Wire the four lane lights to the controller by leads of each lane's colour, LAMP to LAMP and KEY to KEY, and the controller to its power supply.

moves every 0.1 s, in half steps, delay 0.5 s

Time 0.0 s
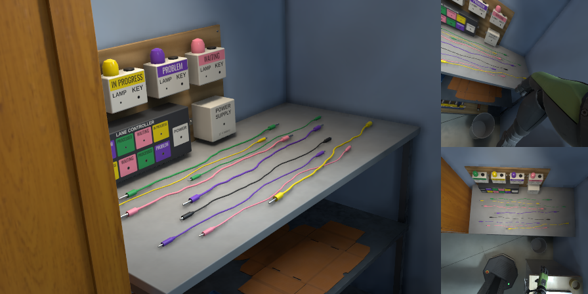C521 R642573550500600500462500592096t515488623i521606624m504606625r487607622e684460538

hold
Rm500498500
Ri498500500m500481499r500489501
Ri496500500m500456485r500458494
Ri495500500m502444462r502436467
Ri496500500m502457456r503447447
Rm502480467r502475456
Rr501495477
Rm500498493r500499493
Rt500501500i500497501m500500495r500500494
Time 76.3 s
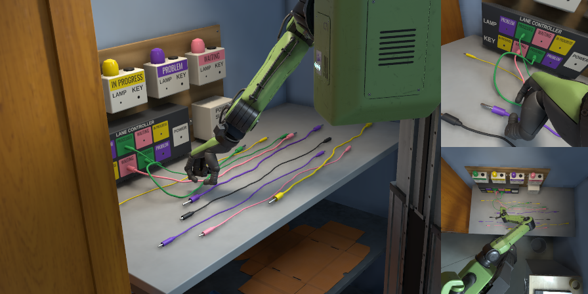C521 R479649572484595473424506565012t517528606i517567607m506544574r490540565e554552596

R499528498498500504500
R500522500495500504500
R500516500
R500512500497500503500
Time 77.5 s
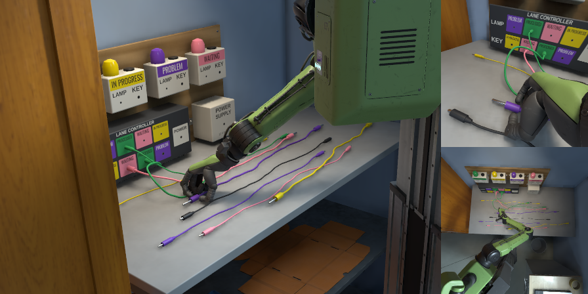C521 R476658568475592469422500563013t517527606i517567608m506544575r490540566e567575584

Rt500504500
Rt501503500i501495500
Rt500502500i500495500
Rt500502500i501495500
Rt500502500i501494499
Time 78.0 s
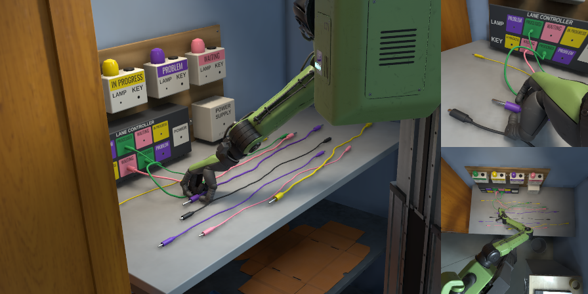C521 R476658568475592469422500563013t517527606i517567608m506544575r490540566e567575584

Rt500503500i501494499
Rt500501499i500497498
Rt501508496i502491495m500500497r500500498
Rt502515492i503485491r500500497
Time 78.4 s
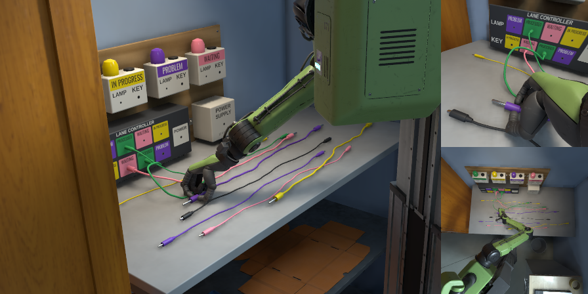C521 R475658568475592469422500563006t518532606i518562608m506544574r490540566e567575584

Rt502517491i503484490m500500497
Rm500500497r500500497
Ri503484491m500500497r500500497
Rm500500497
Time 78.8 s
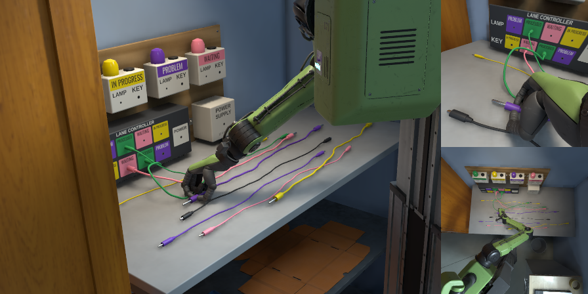C521 R475658568475592469422500563003t517533607i518559608m506544575r490540566e567575584

Rm500500497r500500497
hold
Rt502516491i503483490m500500497r500501497
hold
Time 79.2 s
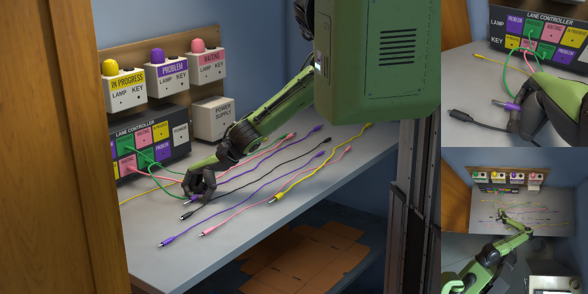C521 R475658568475592469422500563001t518534606i519558607m506544571r490540563e567575584

Rm500500497r500501498
hold
R502496499t502517491m500501498r500501498
R502488499
R501480502500500497500
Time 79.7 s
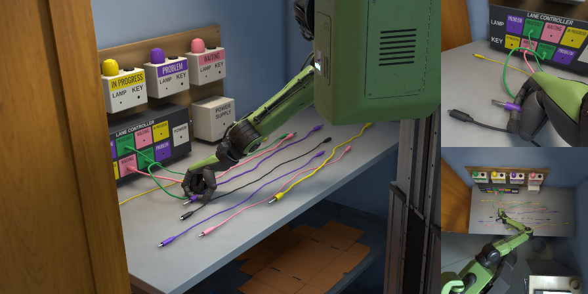C521 R475658568475592469422500563001t517534606i519558608m506544567r490540559e567575584

R501472502500500497500
R501462502500500494500
R500456503502504493500
R498458510504514492500
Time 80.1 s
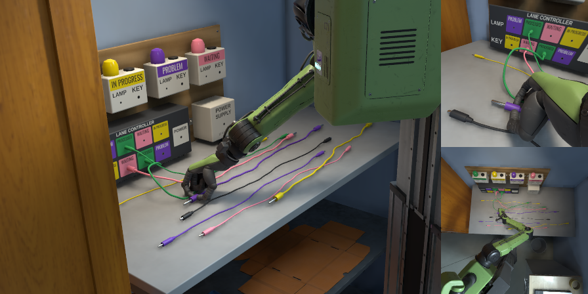C521 R475657568475592469422500563001t517534606i519558608m506544563r490542556e567574585

R499462517506526495500
R499466533512540498500
R502466546514550504500
R502466553515556508500
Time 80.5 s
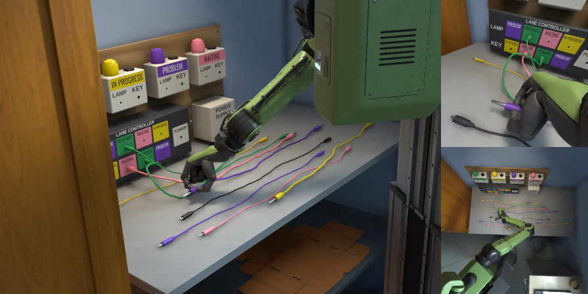C521 R476651568478593469422502563002t517534606i519558608m506545563r490542556e563566590

R502468556515558511500
R504468557513560513500
R504468557513558513500
R501470554513556513500
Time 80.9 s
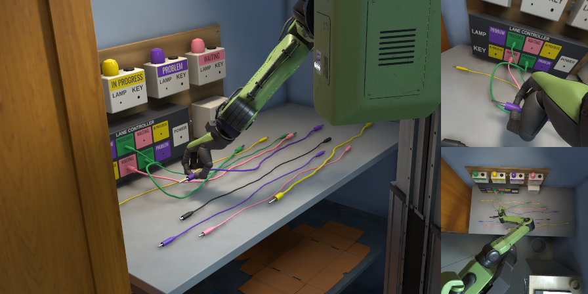C521 R475643574474595480439500579002t517534606i519558608m506545563r490542556e555555595

R500472550512554511500
R500474544511548509500
R502476540509542508500
R503480531508534506500
